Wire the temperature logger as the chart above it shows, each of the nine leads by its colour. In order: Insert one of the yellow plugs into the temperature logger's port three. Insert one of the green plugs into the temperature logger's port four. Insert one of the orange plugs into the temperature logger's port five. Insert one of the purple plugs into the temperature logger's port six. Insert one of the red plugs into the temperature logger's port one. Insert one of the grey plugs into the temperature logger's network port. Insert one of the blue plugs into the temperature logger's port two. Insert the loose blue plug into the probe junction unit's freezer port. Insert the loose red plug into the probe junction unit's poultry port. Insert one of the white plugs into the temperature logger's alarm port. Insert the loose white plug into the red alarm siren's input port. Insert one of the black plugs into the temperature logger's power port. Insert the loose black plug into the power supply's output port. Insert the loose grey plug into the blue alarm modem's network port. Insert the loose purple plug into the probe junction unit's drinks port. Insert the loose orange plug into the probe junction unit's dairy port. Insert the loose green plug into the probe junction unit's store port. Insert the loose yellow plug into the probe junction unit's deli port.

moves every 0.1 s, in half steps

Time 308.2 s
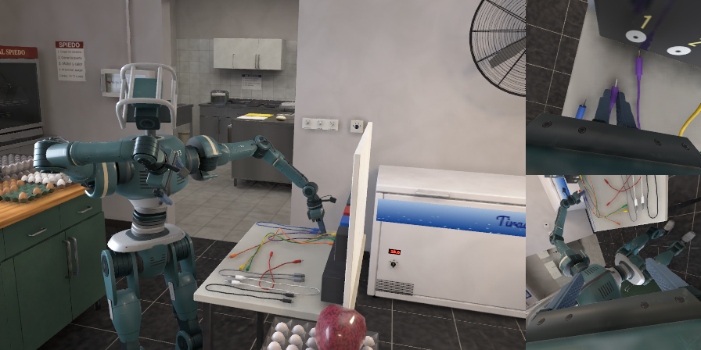C514 R436591583518563576481578440110e355567564 L576691745534594492477500403011e498594764

hold
hold
hold
L500480500
L497454498
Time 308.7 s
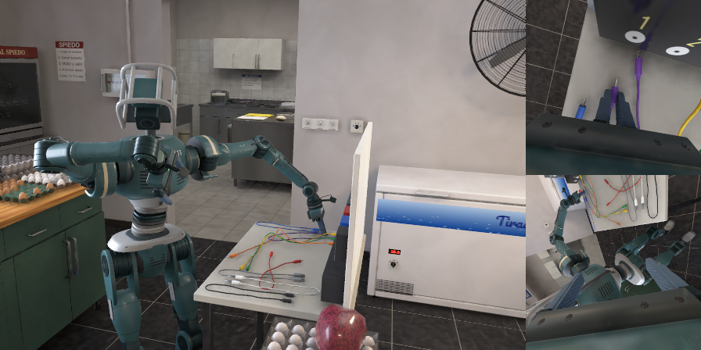C514 R436591583518563576481578440110e355567564 L576689745534594492477500403010e497594765

L489424495
L481398488
L471380482
L465374477e442476534
L458374473500502500500e446480529
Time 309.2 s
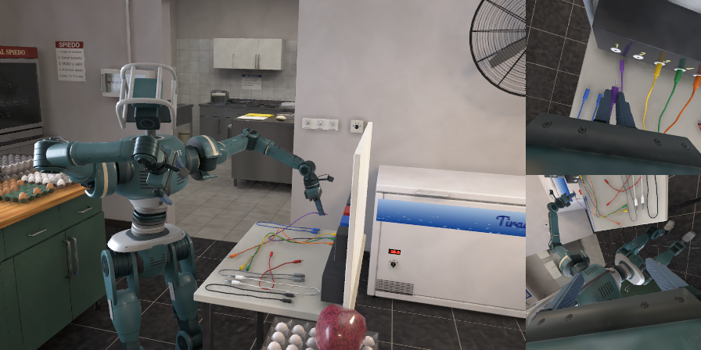C514 R436591583518563576481578440110e355567564 L570662741534594492477500403010e485587774

L455372471e453478522
L456372472e461480516
L460372474e472486510
L468370479499502502500
L474368481500502500500
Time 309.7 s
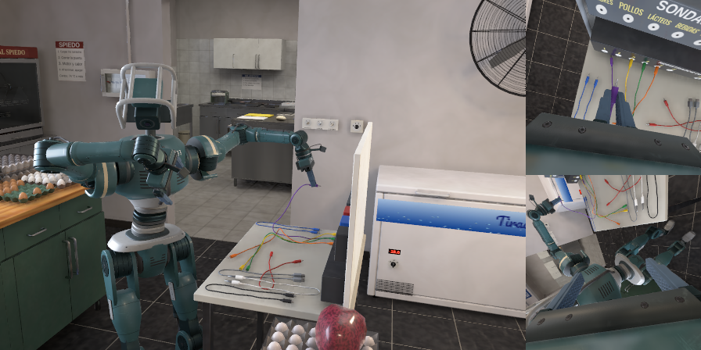C514 R436591583518563576481578440110e355567564 L560630735535593492476500403010e475582778

L481368485499502494500
L485366486498502489500
L489360491493502481500
L494362494491502473500
L497358498489502465500e497498501
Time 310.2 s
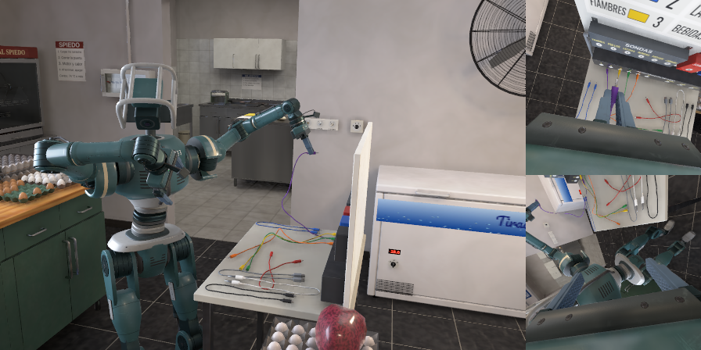C514 R436591583518563576481578440110e355567564 L555590733547587488475500403010e475578777

L497362498489502462500
L497372498489502462500
L498388499491502466500
L498412499494502472500
L498430499495502478500
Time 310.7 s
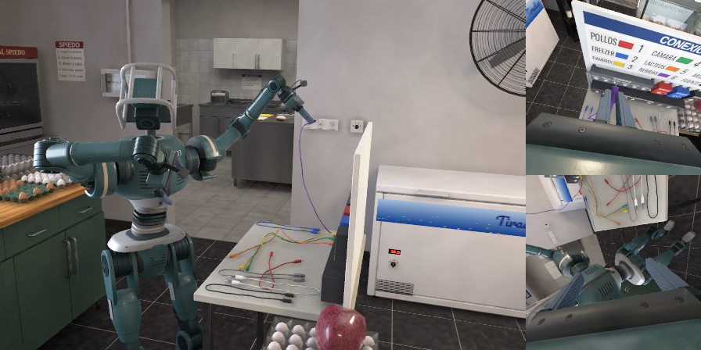C514 R436591583518563576481578440110e355567564 L553559733571568481473501404010e475576776

L498440499493502481500
L497446501494500484500
L497448501495500485500
L497448501496500483500
L497450501496500483500
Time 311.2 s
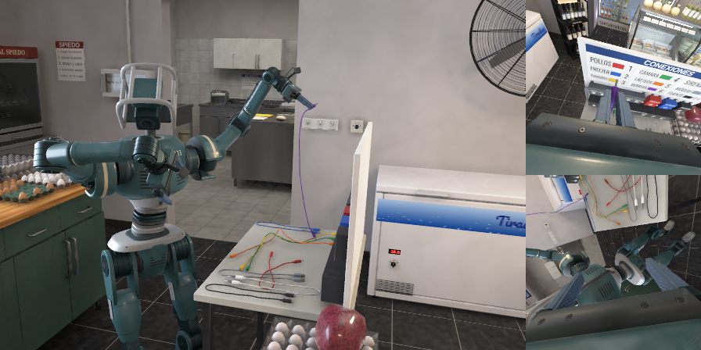C514 R436591583518563576481578440110e355567564 L553544733581555477473500404010e475574776

L496450502495500485500
L494442501495500482500
L493430500495502478500
L492412502494502472500
L490400501492500469500e487472494
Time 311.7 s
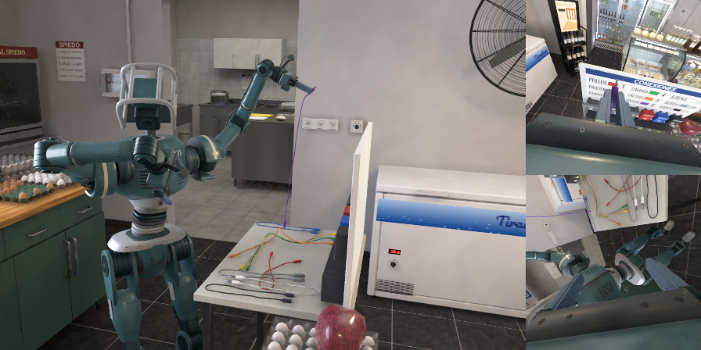C514 R436591583518563576481578440110e355567564 L551526733589538474472501404010e474569774

L490414501491500473500
L492436502494500480500
L497468501498500489500
L502490501498500496500
hold
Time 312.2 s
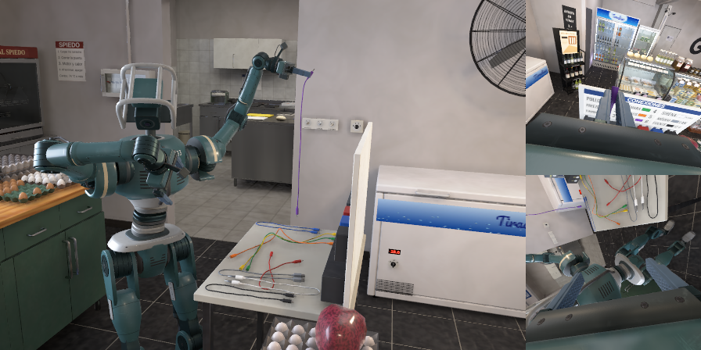C514 R436591583518563576481578440110e355567564 L549512734594523473472500404010e472565773

hold
hold
hold
L500502500
L500502500
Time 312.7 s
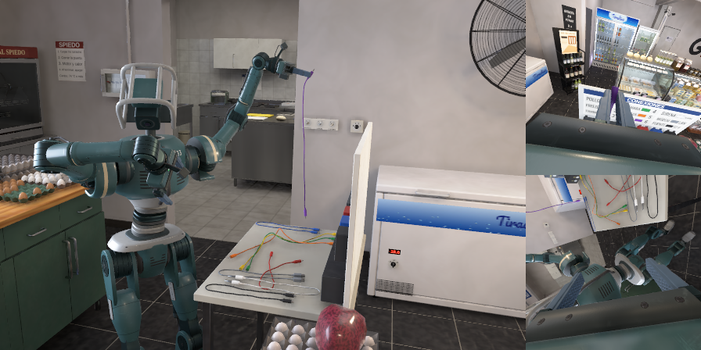C514 R436591583518563576481578440110e355567564 L549512734594523473472500404010e472566773

hold
hold
hold
hold
hold
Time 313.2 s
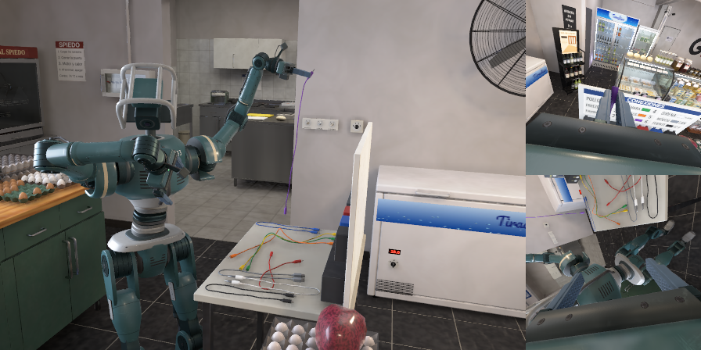C514 R436591583518563576481578440110e355567564 L549512734594523473472500404010e472566773

hold
hold
hold
hold
hold
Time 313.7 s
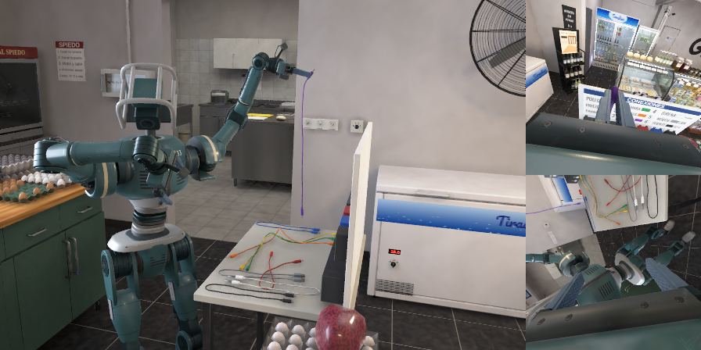C514 R436591583518563576481578440110e355567564 L549512734594523473472500404010e472566773

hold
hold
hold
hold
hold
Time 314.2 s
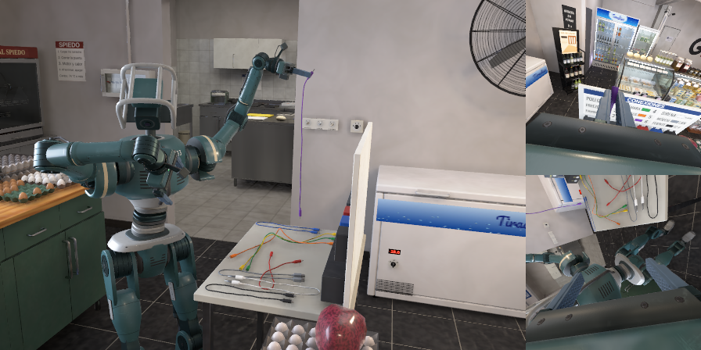C514 R436591583518563576481578440110e355567564 L549512734594523473472500404010e472566773

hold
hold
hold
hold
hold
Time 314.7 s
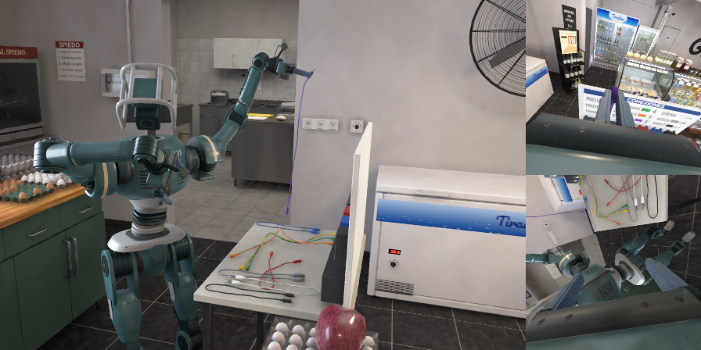C514 R436591583518563576481578440110e355567564 L549512734594523473472500404010e472566773

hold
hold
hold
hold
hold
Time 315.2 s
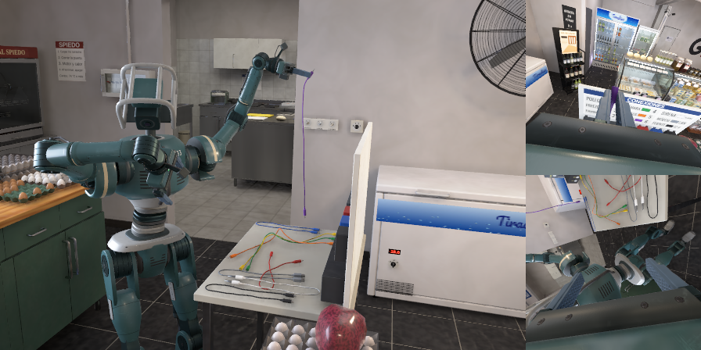C514 R436591583518563576481578440110e355567564 L549512734594523473472500404010e472566773

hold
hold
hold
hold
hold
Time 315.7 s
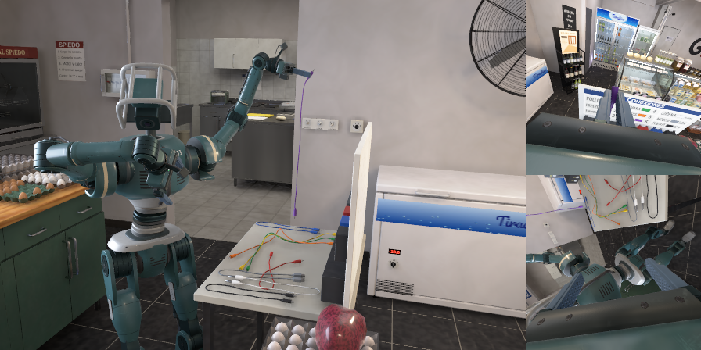C514 R436591583518563576481578440110e355567564 L549512734594523473472500404010e472566773

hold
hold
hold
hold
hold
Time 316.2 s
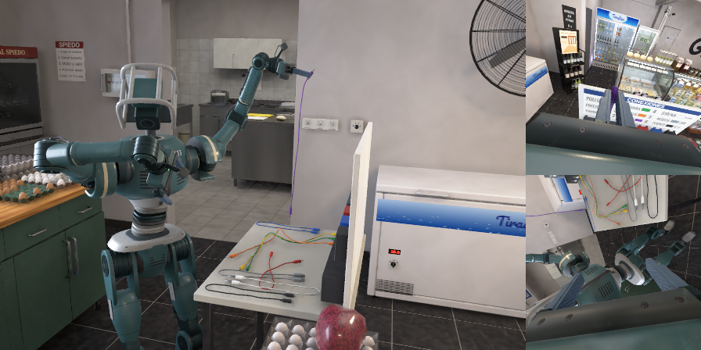C514 R436591583518563576481578440110e355567564 L549512734594523473472500404010e472566773

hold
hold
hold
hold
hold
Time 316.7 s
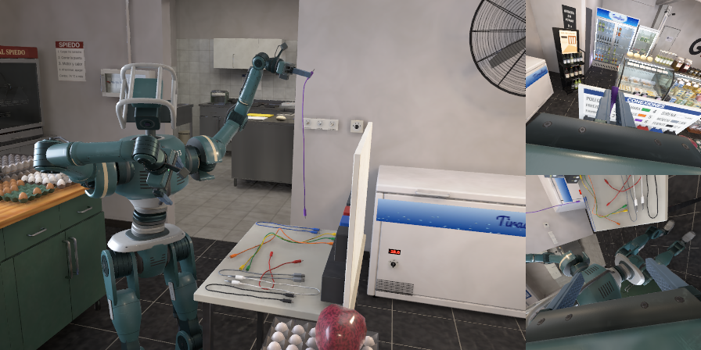C514 R436591583518563576481578440110e355567564 L549512734594523473472500404010e472566773

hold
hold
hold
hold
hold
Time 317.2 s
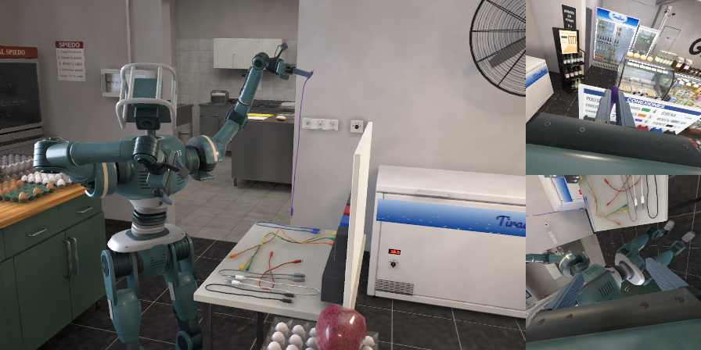C514 R436591583518563576481578440110e355567564 L549512734594523473472500404010e472566773

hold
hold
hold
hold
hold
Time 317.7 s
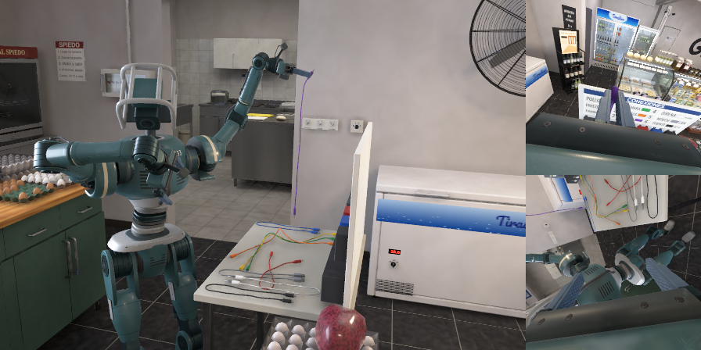C514 R436591583518563576481578440110e355567564 L549512734594523473472500404010e472566773

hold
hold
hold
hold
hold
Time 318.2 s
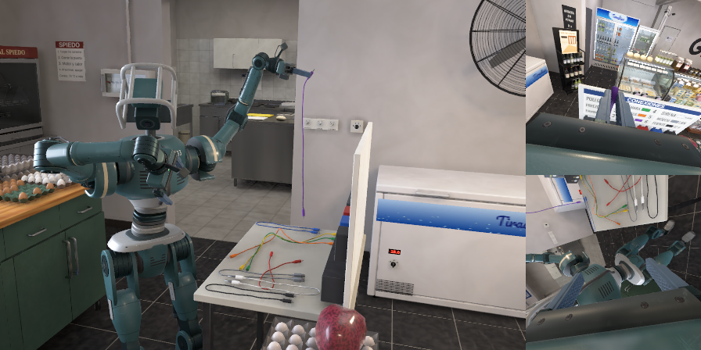C514 R436591583518563576481578440110e355567564 L549512734594523473472500404010e472566773

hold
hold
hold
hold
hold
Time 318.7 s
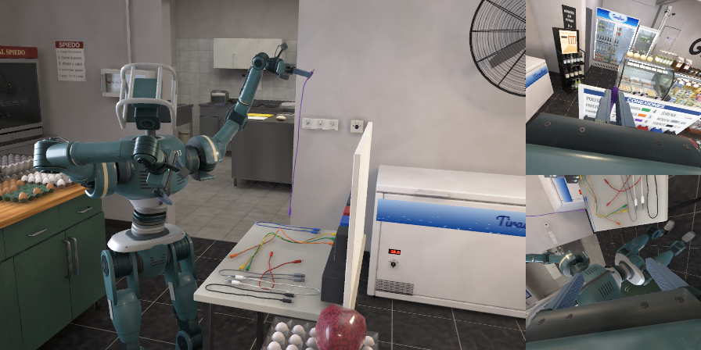C514 R436591583518563576481578440110e355567564 L549512734594523473472500404010e472566773

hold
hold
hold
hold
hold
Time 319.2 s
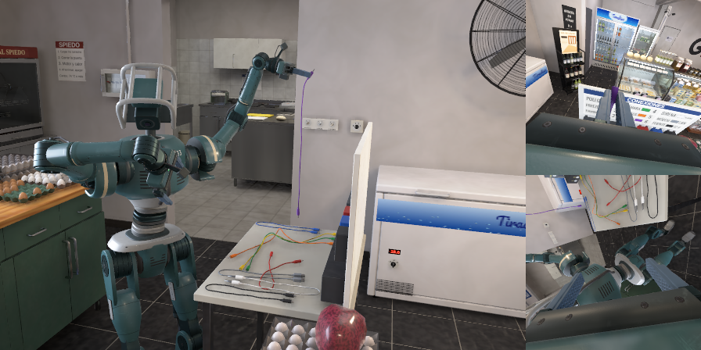C514 R436591583518563576481578440110e355567564 L549512734594523473472500404010e472566773

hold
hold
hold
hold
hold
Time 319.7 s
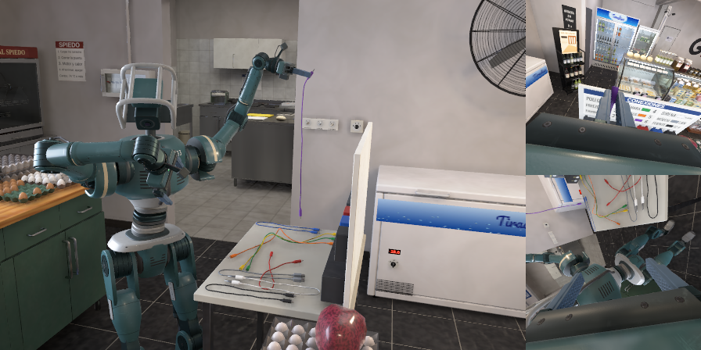C514 R436591583518563576481578440110e355567564 L549512734594523473472500404010e472566773

L487510509501500503500
L472522518501500506500
L463528524503500507500
L459532526503500507500
L458532528501500506500
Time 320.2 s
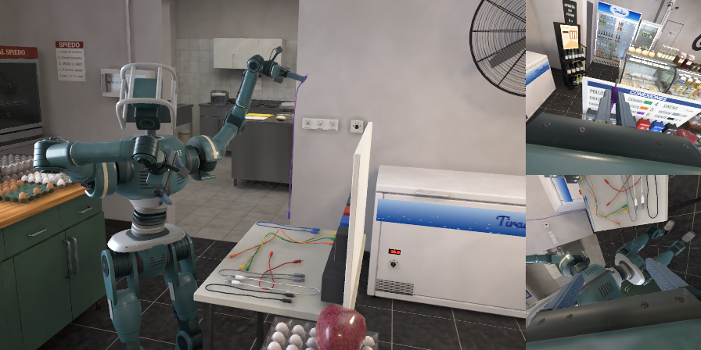C514 R436591583518563576481578440110e355567564 L542518738593527473472500404010e470571777

L458532528
L456532528501500503500
L457530527
L457530527501500503500
L457530527e475532513
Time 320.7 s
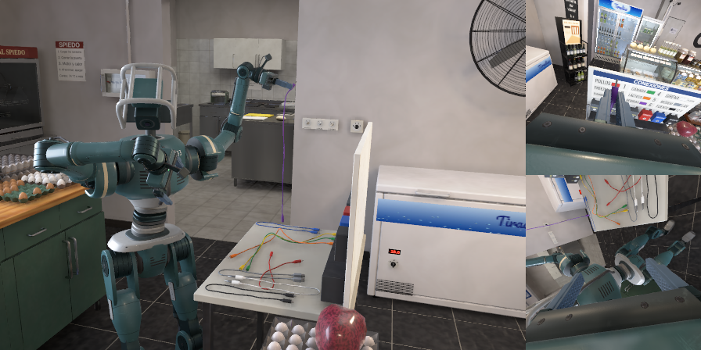C514 R436591583518563576481578440110e355567564 L531526745592528473472500404010e466581781

L457532527
L455536521501500503500
L454548509501500506500
L454562490503500509500
L459584460505500515500
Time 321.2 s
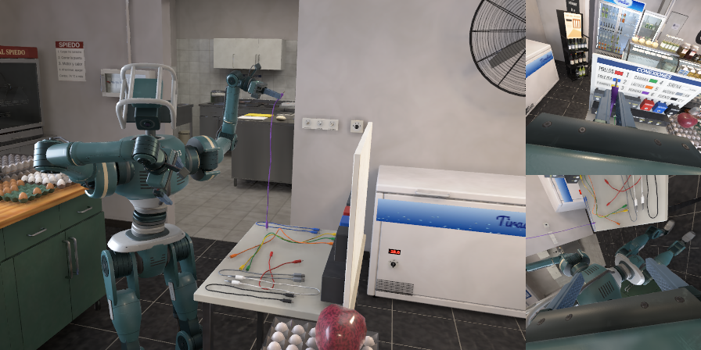C514 R436591583518563576481578440110e355567564 L519538749591532474473500404010e460592783

L464602434506500523500
L468614420508500531500
L472616418509502537500
L480616423510502540500
L492618428511500543500
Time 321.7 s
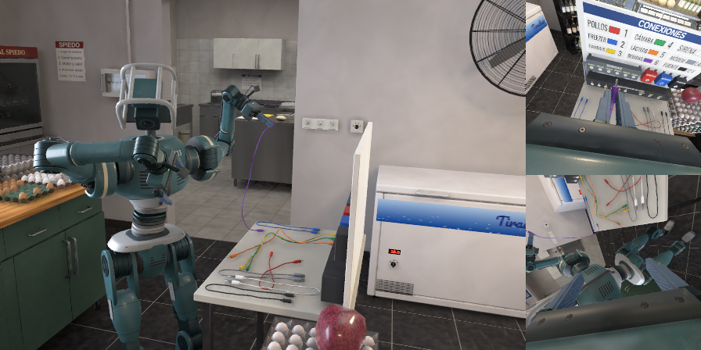C514 R436591583518563576481578440110e355567564 L511567729579557478472500404010e457597784

L511618431513500546500
L530616431513502546500
L543616423512502544500
L547614412511500538500
L539612402510500533500
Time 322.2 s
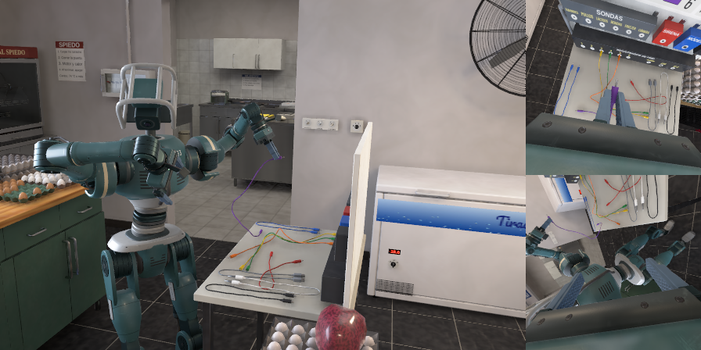C514 R436591583518563576481578440110e355567564 L519599709549586486472500404010e471586780

L527612396509500527500
L518610402506500520500
L516612413503500514500
L517612433
L521610452
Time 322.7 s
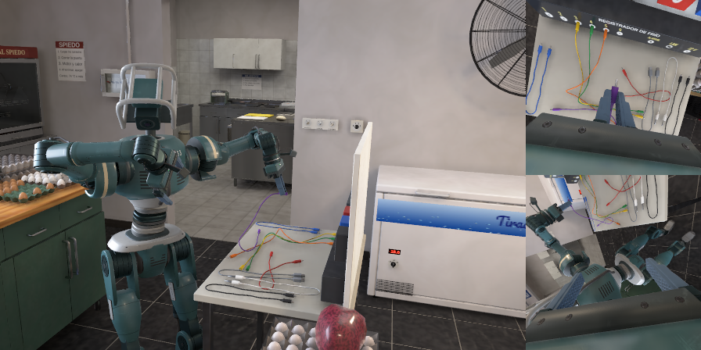C514 R436591583518563576481578440110e355567564 L523626687533594491472501404010e496585764

L534608472
L551606488
L569604497
L582602498
L592600497
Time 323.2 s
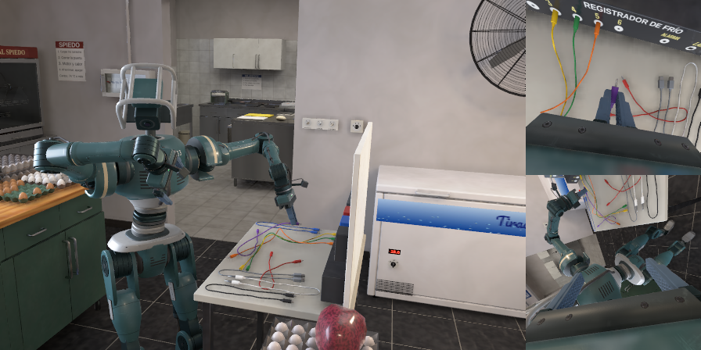C514 R436591583518563576481578440110e355567564 L537658681533594491472500404010e503590758

L599594495
L605580489
L604564486
L584538485
L561518487
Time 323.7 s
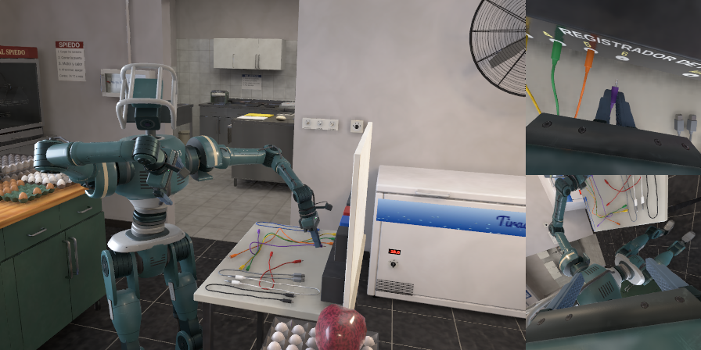C514 R436591583518563576481578440110e355567564 L561678679533594491472500404010e511602748

L536504492
L517500496
hold
hold
hold
hold
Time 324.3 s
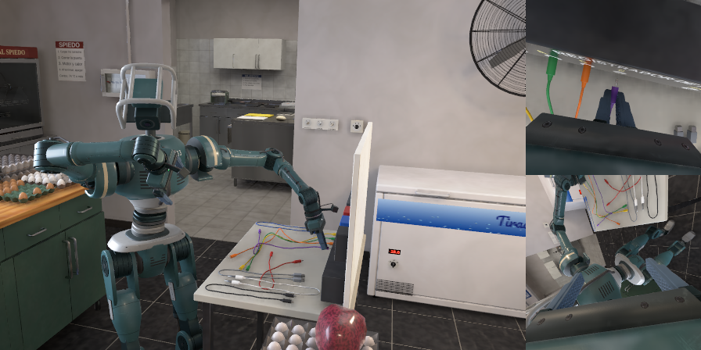C514 R436591583518563576481578440110e355567564 L566679677534594491472500404010e512604745

hold
L502498501
hold
L500498500
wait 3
L504500498501500503500
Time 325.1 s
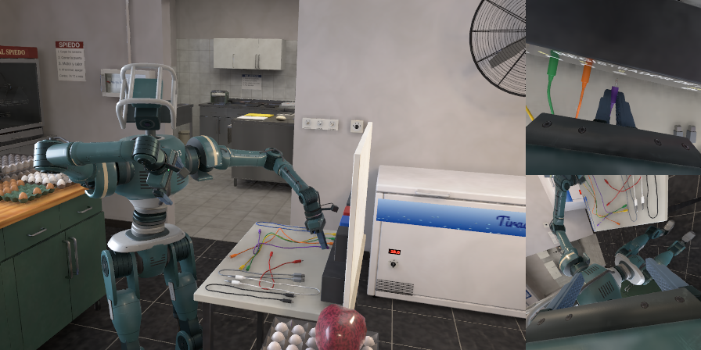C514 R436591583518563576481578440110e355567564 L566679677534594491472500404010e512604745

L508500495
L510500492500500504500
L510500495
L510500495500500500500
L511500498e505496492
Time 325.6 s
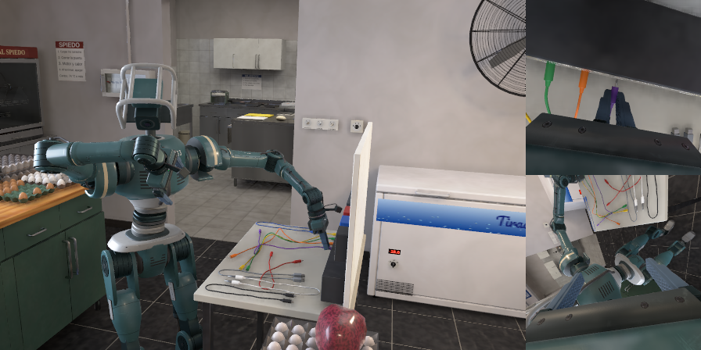C514 R436591583518563576481578440110e355567564 L568679676532594491472500404010e513606743

L511500498
L514498497
L513500494499500497500
L515500495
L516500494499500494500
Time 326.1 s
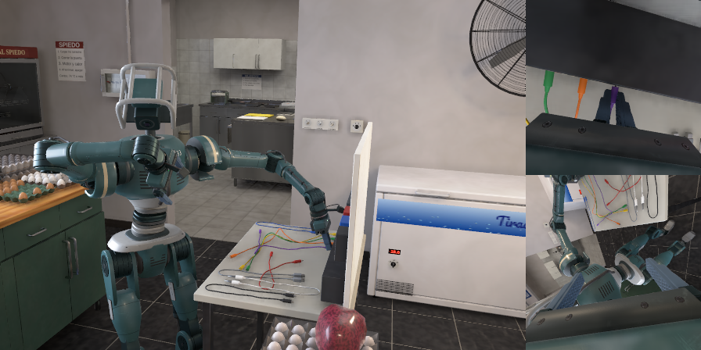C514 R435591584518563576481578440110e355567564 L570679676532594491472500404010e514606741

L519500493
L522498492497502493500
L522498492497502493500
L524498492495500492500
L522498492497500493500
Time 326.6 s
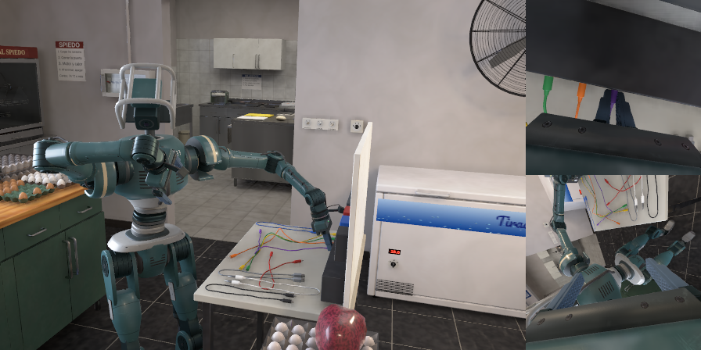C514 R435591584518563576481578440110e355567564 L572679675533594491472501404010e514606741

L518498495498500496500
L512498496497500498500
L507498497498500499500
L501498498500500500500
hold
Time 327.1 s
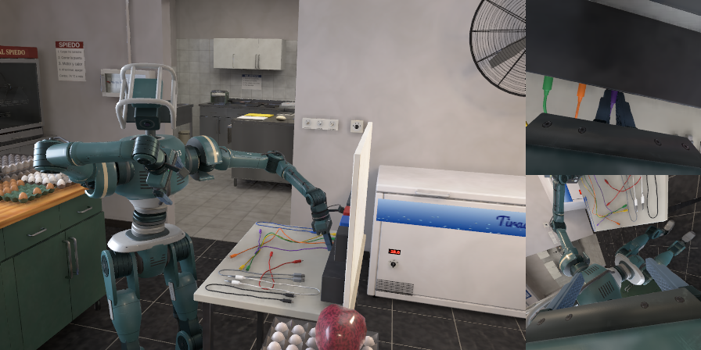C514 R436591583518563576481578440110e355567564 L572679675532594492472501404010e514606741

L501498498
hold
hold
L501498498498502499512
hold
L500500500500500500500
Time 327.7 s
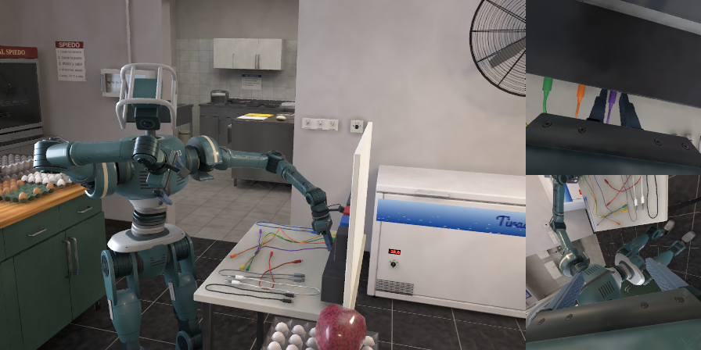C514 R436591583518563576481578440110e355567564 L572679675532594491472500404022e514606741

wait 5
L499502502
hold
hold
hold
L484480502500498500500
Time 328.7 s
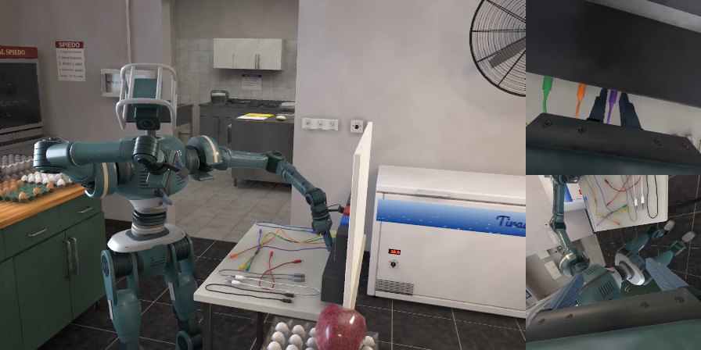C514 R436591583518563576481578440110e355567564 L572679675532594491472500404022e514606741

L466462504500492500500
L433456504500472500500
L401464503500450500500
L387480499501434498500
L388500492501428498500
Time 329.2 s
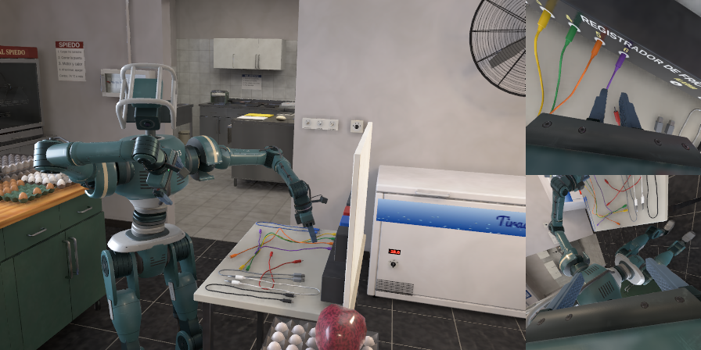C514 R436591583518563576481578440110e355567564 L552670676534594502504500400022e512602746

L413532473501434498500
L442560458501446498500
L471568464500468500500
L491556485
L498534499
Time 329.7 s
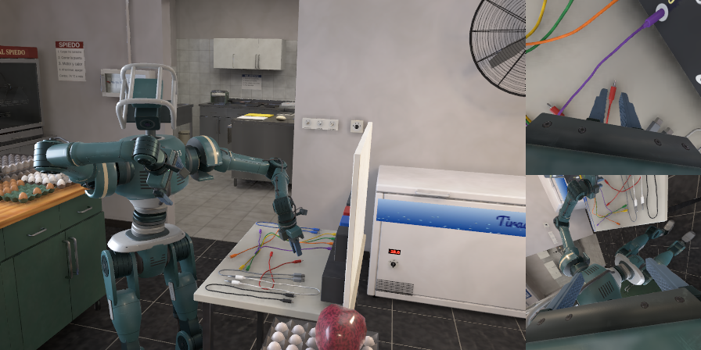C514 R436591583518563576481578440110e355567564 L538683669531594515542500409022e516613734

L498514499500500500500
hold
hold
hold
hold
hold
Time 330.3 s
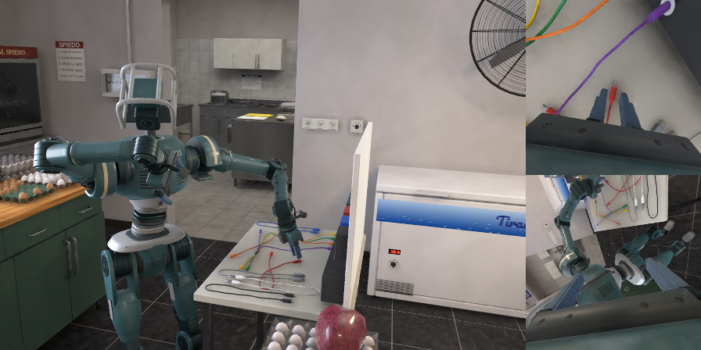C514 R436591583518563576481578440110e355567564 L538685669531594515542500409022e516614734

hold
L500504500
L500510500
L498512499
L498512499
L498512499
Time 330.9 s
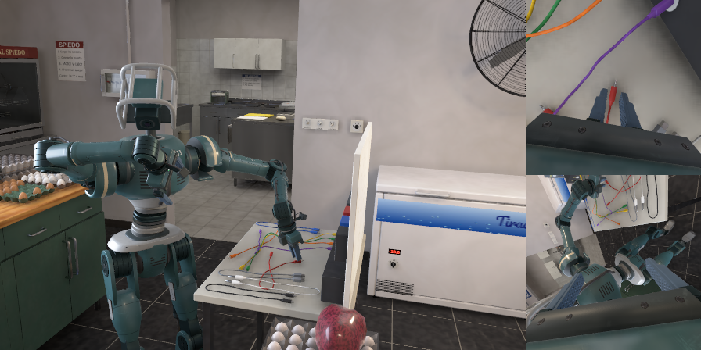C514 R436591583518563576481578440110e355567564 L538686669531594515542500409022e516615733

L498512499
L498512499
L499512502
L499512502
L500512500
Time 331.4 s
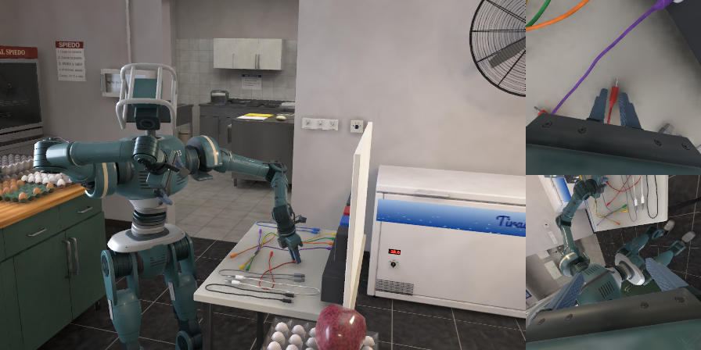C514 R436591583518563576481578440110e355567564 L537690669531594515542500409022e516616733

L501512498
L500512500
L500500500
hold
hold
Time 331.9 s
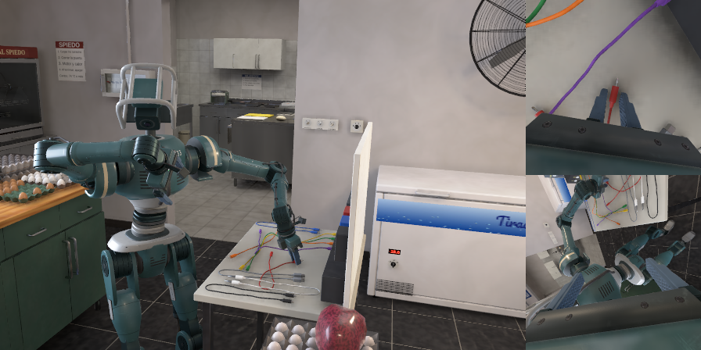C514 R436591583518563576481578440110e355567564 L537691669531594514542500409022e516616733

hold
hold
hold
L502500501500500500478
hold
hold
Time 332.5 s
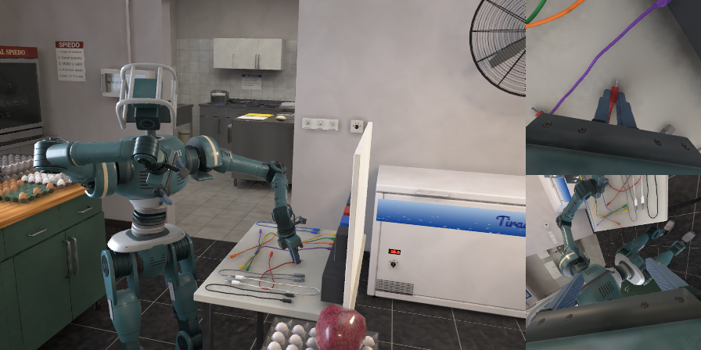C514 R436591583518563576481578440110e355567564 L538691669531594515542500409012e516616733

hold
hold
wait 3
L498480499498500499500
L497456493498502499500
L496426481500512500500
